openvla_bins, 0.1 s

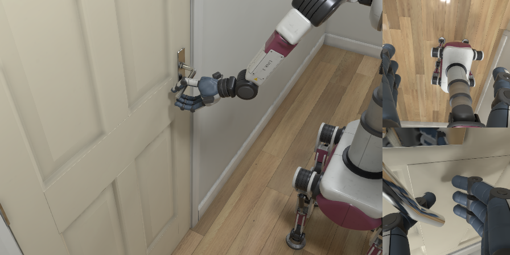R -41 -106 1314, -91 11 41, 36 71 60, 22, tips 0 -24 144, 23 16 145, 0 16 145, -23 16 145. L 610 -46 909, 0 75 66, -86 -34 38, 126, tips 0 76 145, 23 -74 147, 0 -74 147, -23 -74 147. Camera 1753, 0 -75 -66

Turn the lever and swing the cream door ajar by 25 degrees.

130 129 132 133 130 125 1 128 126 130 128 130 129 128 130 129 128 130 129 128 128 128 128 128 128 255 128 128 128 128 128 128 128 128 128 128 128 128
